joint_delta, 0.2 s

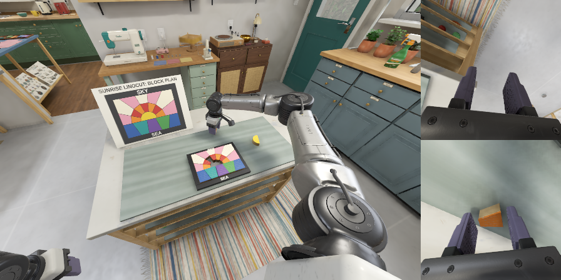R joints 85 78 -97 86 90 -79 4, 468 -583 782, 0 0 -100, -6 100 0, 46. L joints 82 34 -85 102 83 -92 47, 520 132 821, 0 1 -100, 35 94 1, 42. Torso joints 253. Base. Head -60 47. Camera 199 -69 1321, 34 -59 -74, -87 -50 0

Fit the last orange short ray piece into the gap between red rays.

R500500500500500500500480 B500500500 E501500
